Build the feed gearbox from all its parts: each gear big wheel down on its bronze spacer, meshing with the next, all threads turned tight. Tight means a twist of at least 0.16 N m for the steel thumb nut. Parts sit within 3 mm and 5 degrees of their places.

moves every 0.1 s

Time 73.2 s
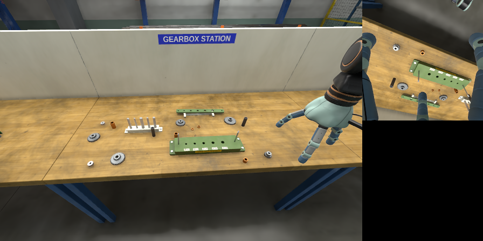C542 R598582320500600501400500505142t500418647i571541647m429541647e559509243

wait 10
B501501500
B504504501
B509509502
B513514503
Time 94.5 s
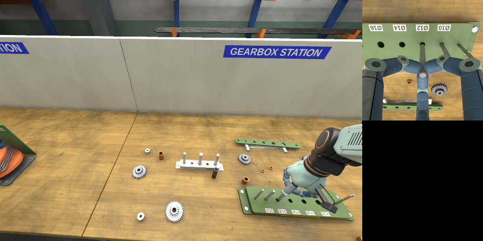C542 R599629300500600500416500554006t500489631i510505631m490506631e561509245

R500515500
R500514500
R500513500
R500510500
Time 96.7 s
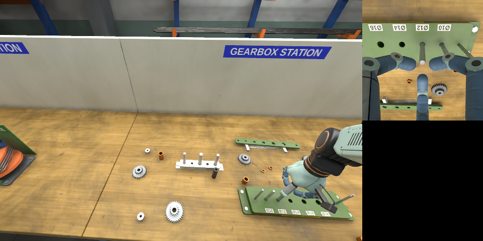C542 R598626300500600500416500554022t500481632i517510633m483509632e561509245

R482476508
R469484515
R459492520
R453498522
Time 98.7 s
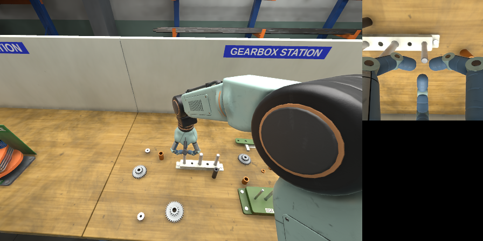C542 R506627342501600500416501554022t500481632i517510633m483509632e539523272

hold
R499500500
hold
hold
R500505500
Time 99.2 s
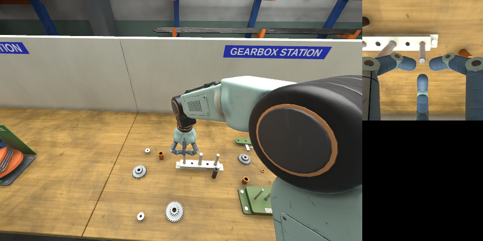C542 R505628342500600500416500554022t500481632i517510633m483509632e538524273

R500511500
R500515500
R500516500
R501515500
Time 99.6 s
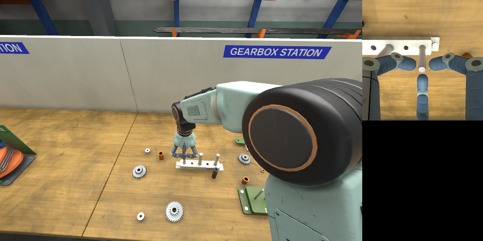C542 R505634342500600500416500554022t500481632i517510633m483509632e537525275

R500512500
R500506500
R500502500
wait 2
Rt500505500i496497500m504498500
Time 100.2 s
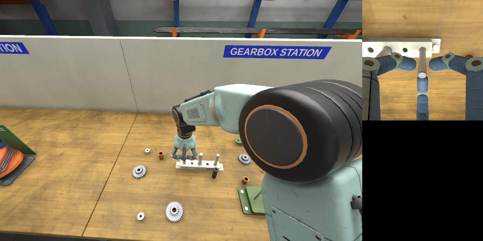C542 R505636342500600500416500554022t500481632i517510633m483509632e537526276

hold
Rt500505500i495497500m504498500
Rt500499500i499500500m501500500
Rt500502499i496498498m504498498
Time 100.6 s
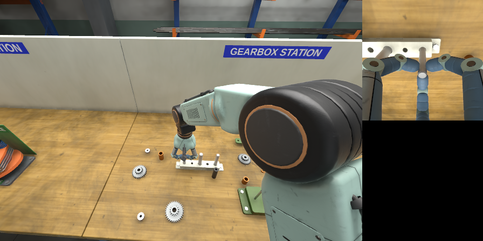C542 R505636342500600500416500554013t500486633i512507633m487508633e537526276

Rt500503500i498499500m503498500
Rt500503498i495497497m504497497
Rt500505496i491495494m508495494
Rt500508494i488493490m511493491
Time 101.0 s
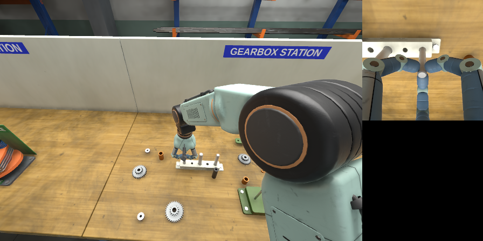C542 R505636342500600500416500554009t500487632i510506632m489506632e537526276

Ri489494492
R500496500i490494492m510495492
R500491500
R500482500
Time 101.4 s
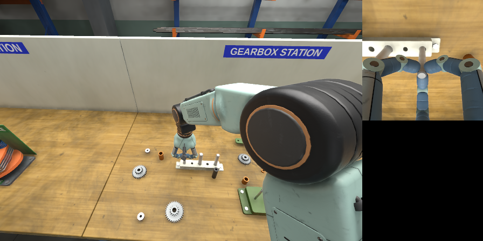C542 R505635342500600500416500554008t500487631i510506631m489506631e537526276

R500471500
R503462499
R508457496
R518456492
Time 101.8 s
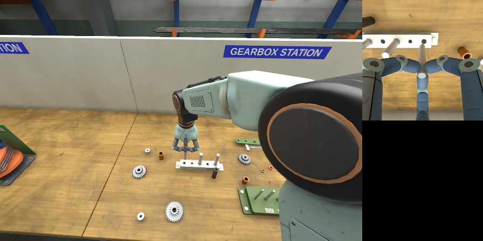C542 R507620341500600500416500554008t500487631i510506631m489506631e540521269

R529461488
R539470484
R544480482
R547488481
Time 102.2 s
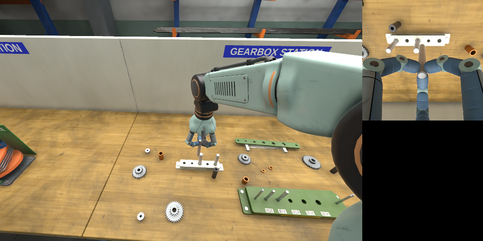C542 R523606335500600501416499554008t500487631i510506631m489506631e549514257

R548493480
R549495480
R549496480
R549496480
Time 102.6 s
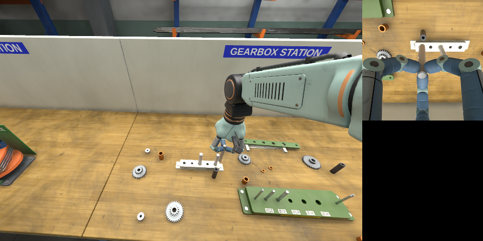C542 R544604326500600501416499554008t500487631i510506631m489506631e554509246

R549496480
R549496480
R549496480
R549496480
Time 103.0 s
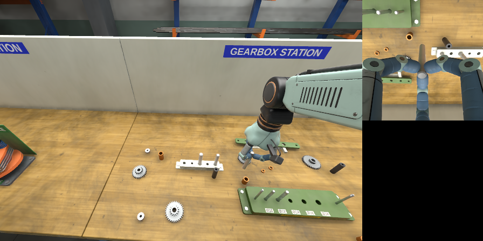C542 R565602318500600501416499554008t500487631i510506631m489506631e556508237

R549497480
R549497480
R549499480
R549503481499500500500
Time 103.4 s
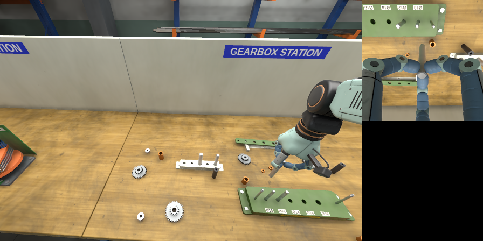C542 R586601309500600501416499554008t500487631i510506631m489506631e555507234

R548508481
R546517482
R541528484
R531536488
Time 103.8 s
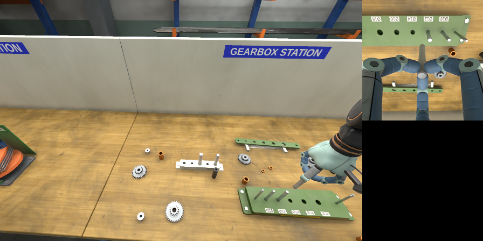C542 R606608301499600500416499554008t500487631i510506631m489506631e558508239

R519540493
R509535497
R503524499
R501514499
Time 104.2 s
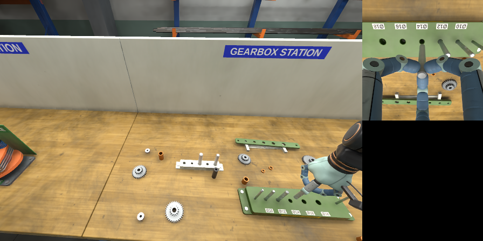C542 R611622299499600500416500554008t500487631i510506631m489506631e564510246

R500505500
hold
hold
R500506501
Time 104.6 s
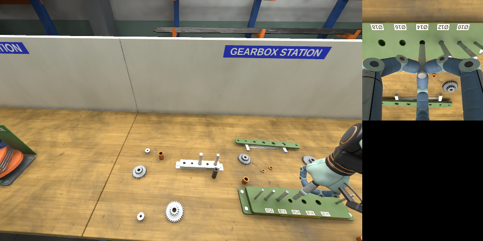C542 R611624299500600500416500554008t500487631i510506631m489506631e564510246

R500512501
R500515501
R500515501
R500515500
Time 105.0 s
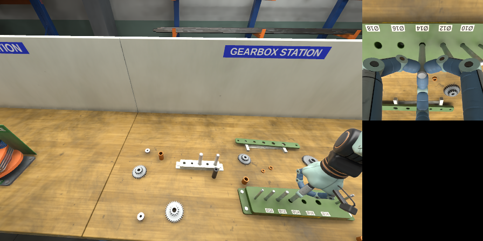C542 R611630300500600500416500554008t500487631i510506631m489506631e567511250

R500514500
R500513500
R500510500
R500505500
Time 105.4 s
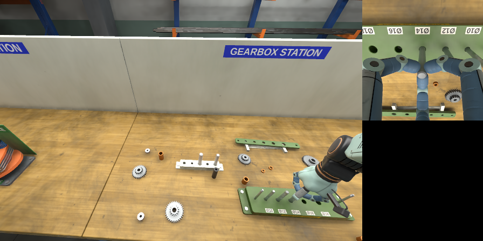C542 R611635300500600500416500554008t500487631i510506631m489506631e569513253

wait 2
Rt500503498i495497496m506497496
Rt500500499i499500500m501500500
Rt500498500i502501500m498501500
Rt500496500i504502500m496502500
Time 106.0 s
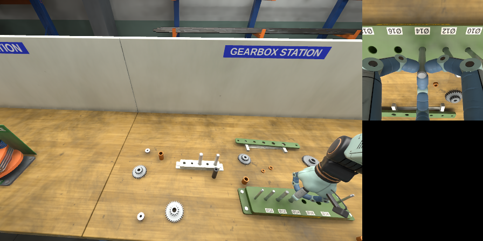C542 R611635300500600500416500554011t500486631i511506632m488507632e569513253

Rt500494501i507504500m494503500
Rt500494501i507504501m494503501
Ri504503501m497502501
hold
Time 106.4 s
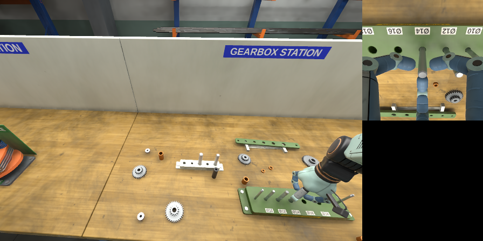C542 R611635300500600500416500554024t500479632i517510632m483510632e569513253

hold
hold
R500496500
R500491500
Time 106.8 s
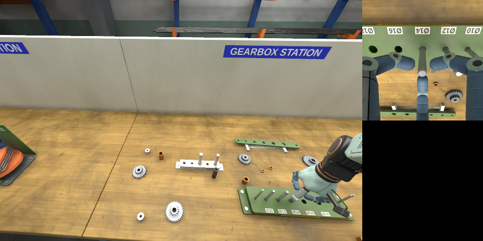C542 R611634300500600500416500554025t500479632i517510632m483510632e569513252

R500482500
R500473500
R494471503
R483476510
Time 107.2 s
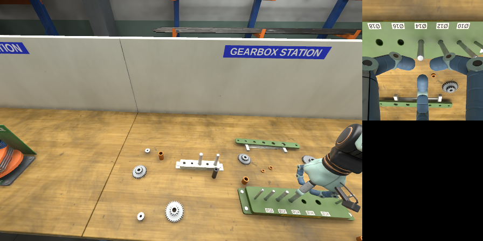C542 R609624301500600500416500554025t500479632i517510632m483510632e565510247

R470484518
R461493525
R455498528
R453502529
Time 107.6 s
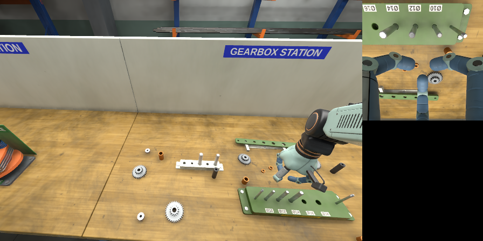C542 R592621311501600500416501554025t500479632i517510632m483510632e561510246

R453503529
R452504529
R452504529
R453505529501500500500
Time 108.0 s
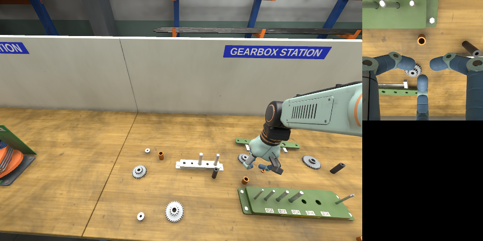C542 R571622324501600499416501554025t500479632i517510632m483510632e559511251

R454505528
R453505528
R455506528
R459508526
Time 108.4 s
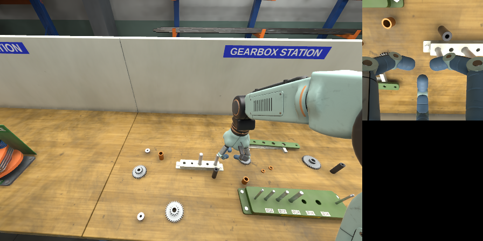C542 R554624334501600500416501554025t500479632i517510632m483510632e555515261

R468509520
R480509512
R490507506
hold
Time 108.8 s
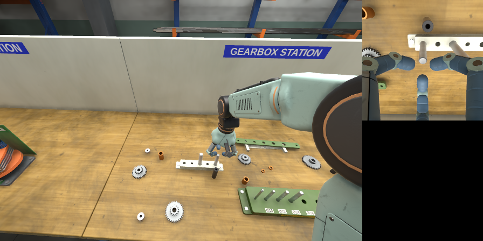C542 R543627340501600500416500554025t500479632i517510632m483510632e552518267

hold
hold
R500500500
R500501500
R500505500
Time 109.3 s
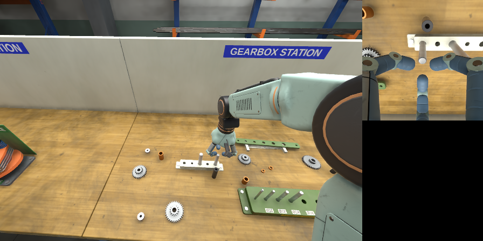C542 R543627340500600500416500554025t500479632i517510632m483510632e552518267

R500510500
R500514501
R500516501
R500515500
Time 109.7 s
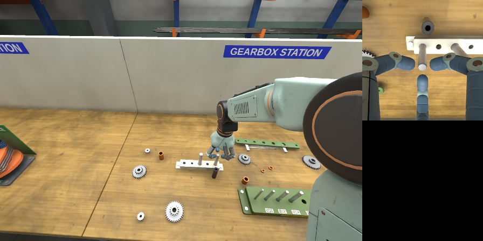C542 R543633340500600500416500554025t500479632i517510632m483510632e552520270

R500512499
R500507499
R500502500
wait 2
Rt500506500i496497500m504498500
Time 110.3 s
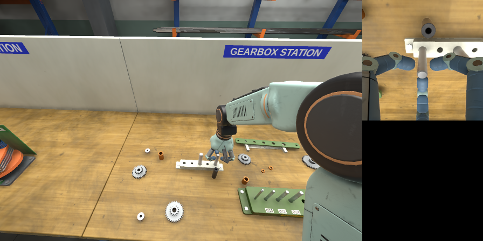C542 R543636340500600500416500554025t500479632i517510632m483510632e552521272

hold
Ri496497500m504498500
Rt500504500i496498500m504498500
Rt500501499i497498498m503498498
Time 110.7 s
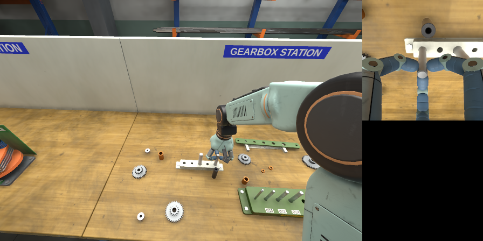C542 R543636340500600500416500554014t500485632i513507632m487508632e552521272

Rt500505497i492496495m508495495
Rt500508494i489493491m511493491
hold
R500499500t500508495i489494492m511494492
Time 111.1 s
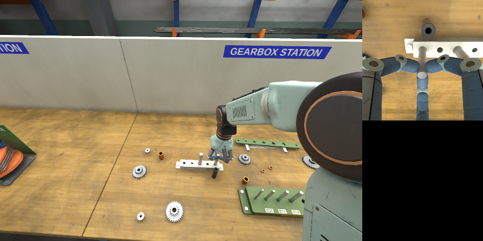C542 R543636340500600500416500554010t500487631i511506631m489506631e552521272

R500493500i489494493
R500486500
R501476500t500506496i492495494m509495494
R503469498t500506497i492495495
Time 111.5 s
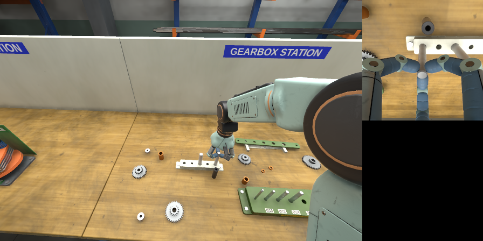C542 R543631340500600500416500554010t500487631i511506631m488507631e552519269

R515468492t500507496i491495493m510494493
R528472485t500508495i490494492m511494492
R538477480t500509494i489493491m512493491
R544481477i489493492
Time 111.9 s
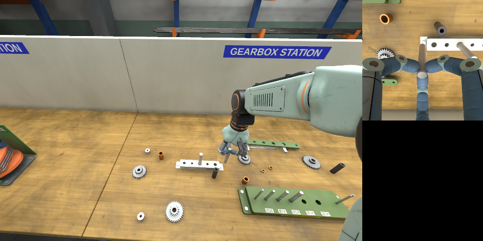C542 R554619335500600501416500554010t500487631i511506631m488507631e555514258

R547484476t500508495
R547486475m511493492
R548486475
R548486475i490494492m511494492
